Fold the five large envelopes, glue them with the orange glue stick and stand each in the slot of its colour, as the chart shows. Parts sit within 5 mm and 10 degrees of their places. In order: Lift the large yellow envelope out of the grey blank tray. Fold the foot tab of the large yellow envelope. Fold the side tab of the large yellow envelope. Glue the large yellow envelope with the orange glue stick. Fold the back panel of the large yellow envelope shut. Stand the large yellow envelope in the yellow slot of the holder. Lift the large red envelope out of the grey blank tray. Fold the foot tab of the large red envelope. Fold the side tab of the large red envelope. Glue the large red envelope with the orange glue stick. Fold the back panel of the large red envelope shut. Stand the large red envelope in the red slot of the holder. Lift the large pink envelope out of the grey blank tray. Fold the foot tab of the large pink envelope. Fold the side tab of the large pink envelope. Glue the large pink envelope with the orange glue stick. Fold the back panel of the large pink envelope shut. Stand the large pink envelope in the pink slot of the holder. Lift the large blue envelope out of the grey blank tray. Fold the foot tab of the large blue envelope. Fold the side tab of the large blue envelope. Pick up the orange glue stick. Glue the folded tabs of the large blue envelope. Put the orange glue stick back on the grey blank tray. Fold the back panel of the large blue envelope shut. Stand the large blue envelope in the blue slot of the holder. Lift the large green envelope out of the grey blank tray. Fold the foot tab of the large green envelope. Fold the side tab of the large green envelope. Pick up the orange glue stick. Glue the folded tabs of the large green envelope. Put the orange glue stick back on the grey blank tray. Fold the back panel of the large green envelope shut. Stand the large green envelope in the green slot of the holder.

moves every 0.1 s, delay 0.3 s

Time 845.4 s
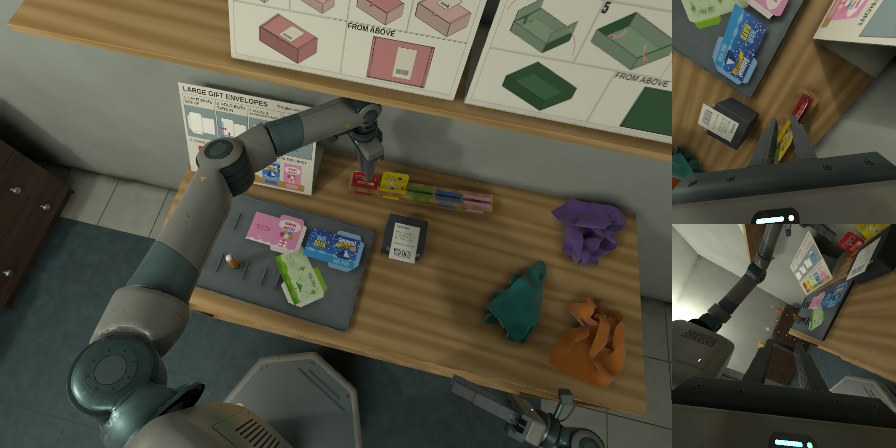C569 R568729244411511545524594525040e596710135 L525747383513598487452518586024e442676348

L492488473478456499500
L491487473476457499500
L490486473474458500500
L490486473472460501500
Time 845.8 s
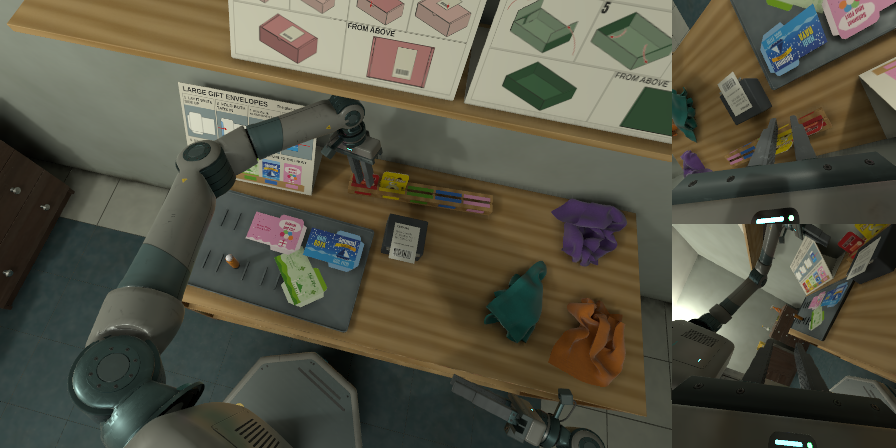C569 R568729244411511545524594525040e597711135 L523743375526594478418533546024e431679349

L489485472470461502500
L488485472469463503500
L487484472467464503500
L485484472466466504500
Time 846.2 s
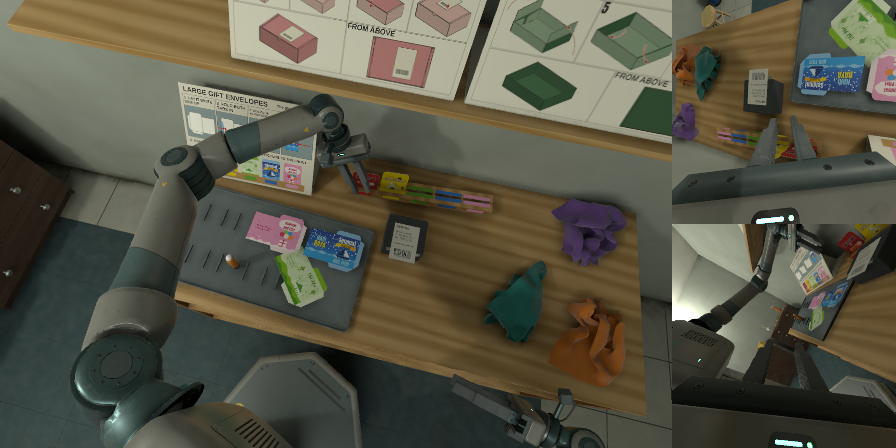C569 R568729244411511545524594525040e596711135 L520739366539587469408539493024e419682348

L484483472464468504500
L484482472462470505500
L483481472460472505500
L482480472459474505500
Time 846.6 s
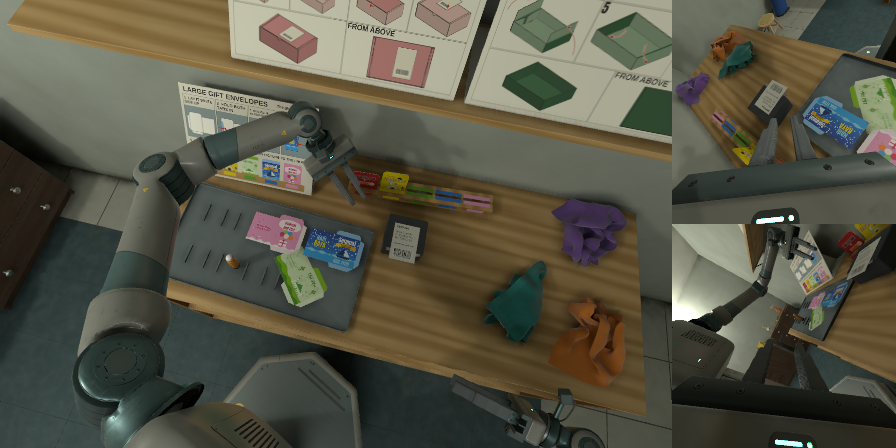C569 R568729244411511545524594525040e597711135 L517735357552575459420524444024e406685345

L479480473457477506500
L478479472456480506500
L477479472455483506500
L475478472454486506500
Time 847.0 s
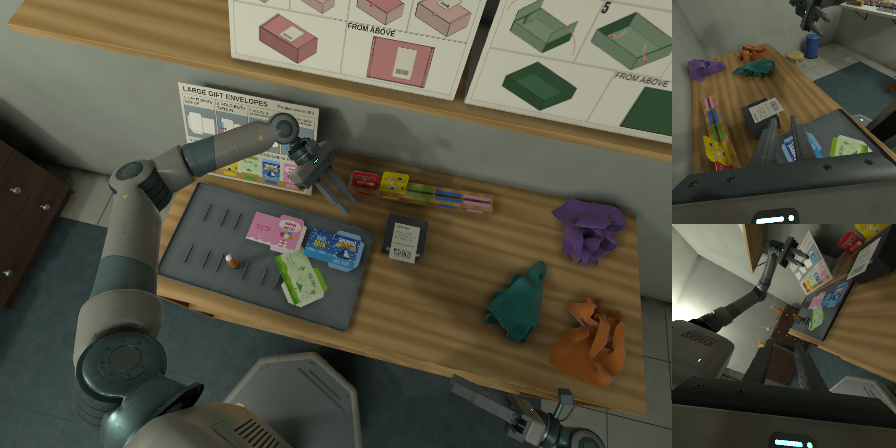C569 R568729244411511545524594525040e597711135 L511729348564558449444489418024e394687341

L473477473453488506500
L472476473453491505500
L470476473452495505500
L468475473452498504500
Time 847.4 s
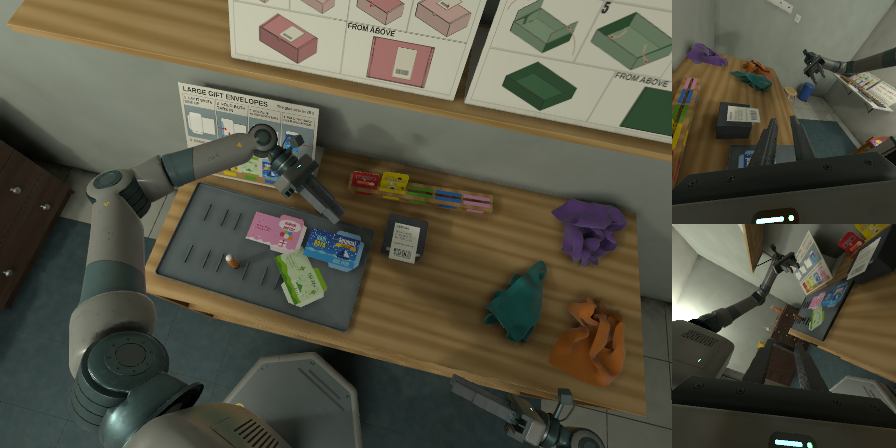C569 R568729244411511545524594525040e597711135 L504722339572534440464445425024e383688336

L466474473452501503500
L470477478459502502500
L480484486473502501500
L490492493486501500500
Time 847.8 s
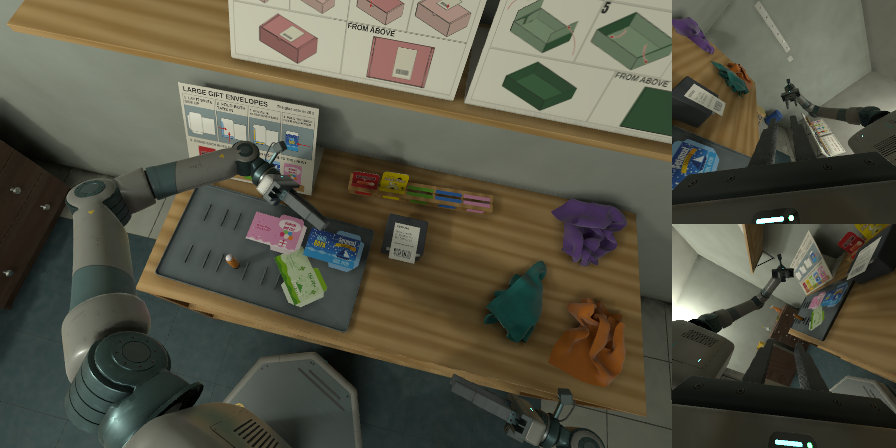C569 R568728244411511545524594525040e597711135 L495715330577505436474411462024e373689330

hold
hold
hold
hold
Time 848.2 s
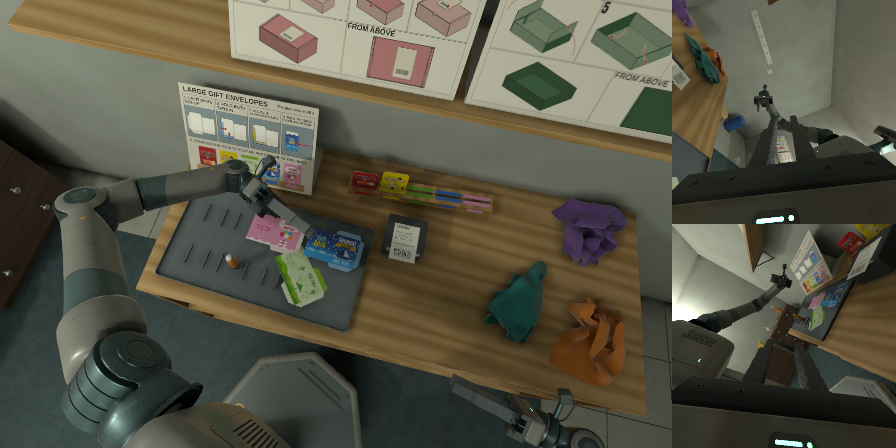C569 R568728244411511545524594525040e597711135 L487709325576483437476403496024e368690327

B499502507
L500499499 B498506520
B497512536
B496516549
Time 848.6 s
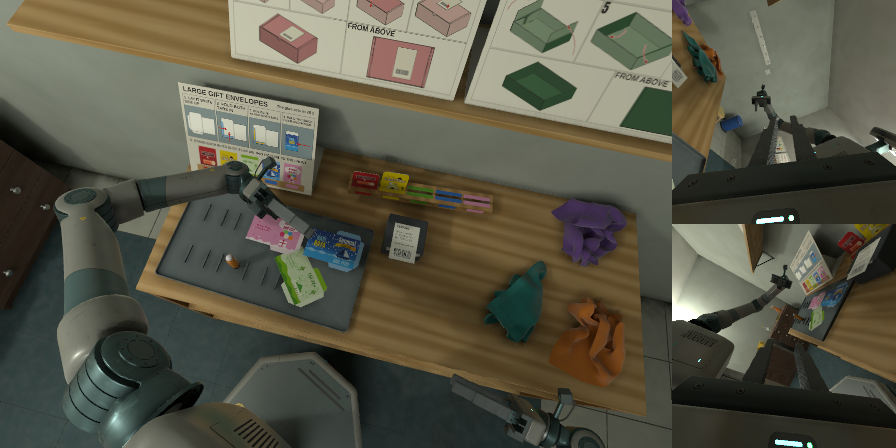C569 R568729244411511545524594525040e597711135 L487709325576482437475403498024e368690327

B495519559
B494521566
B494522570
B494522570
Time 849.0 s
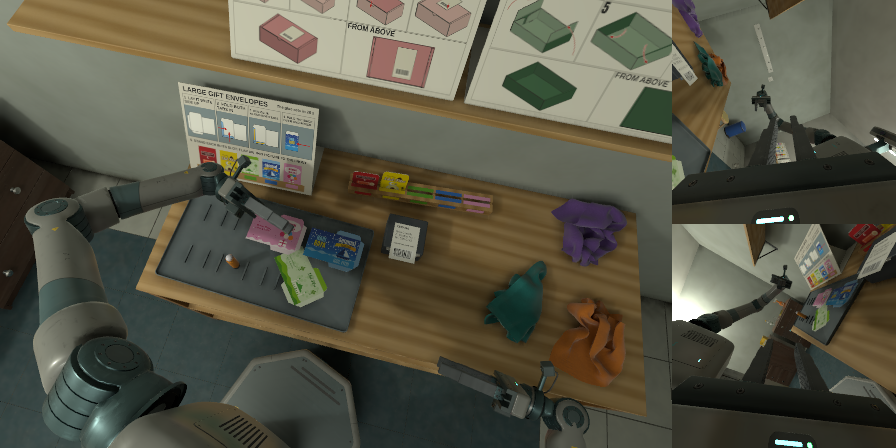C569 R559729256407510536521594527040e597711151 L470709329581482445476403495024e351690319

B494520566
B495518558
B496515547
B497511535
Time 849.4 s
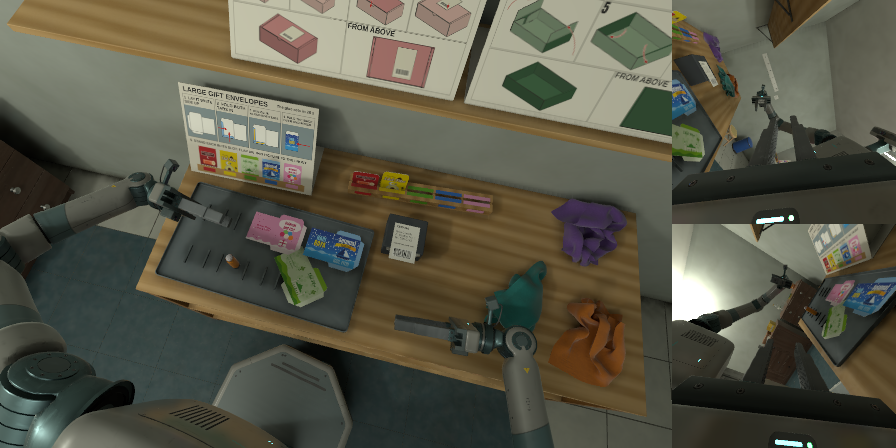C569 R534728279402511516515594531040e594711184 L433709332591482463477403490024e319690297

B498506520
hold
hold
hold
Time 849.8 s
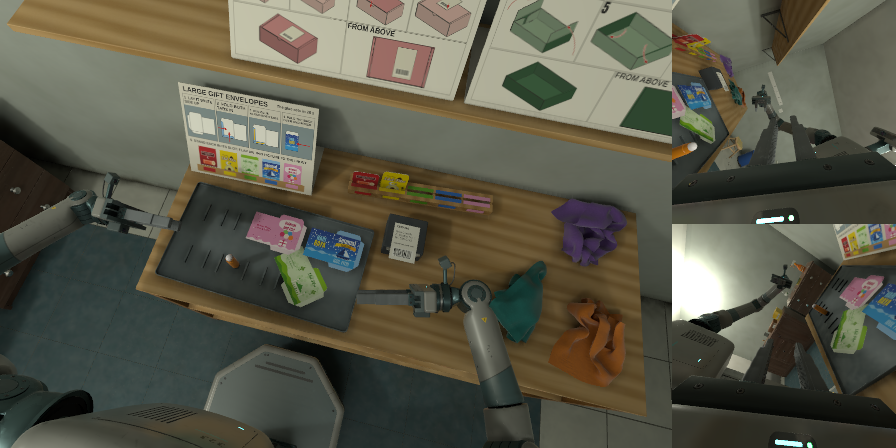C569 R514728292401511501510594533040e588711207 L406709329596482477479403487024e299690278

hold
hold
R483508513505499491512
R468517527511497482524
